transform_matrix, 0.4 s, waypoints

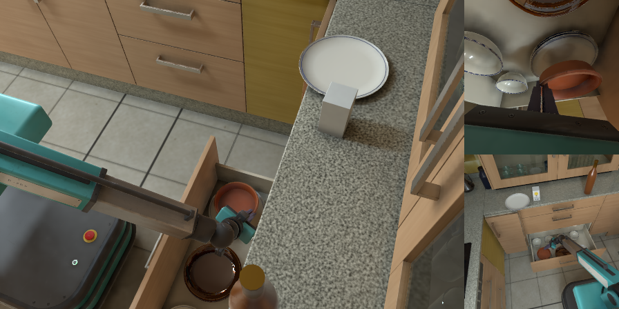R 696 310 111, 8 65 -75, -93 32 17, 5. Camera 925 -249 1457, -24 48 -84, 93 36 -6
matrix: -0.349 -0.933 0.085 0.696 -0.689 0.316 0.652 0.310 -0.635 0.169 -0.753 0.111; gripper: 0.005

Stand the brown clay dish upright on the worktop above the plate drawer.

matrix: -0.428 -0.891 0.151 0.692 -0.640 0.417 0.645 0.285 -0.638 0.179 -0.749 0.275; gripper: 0.000
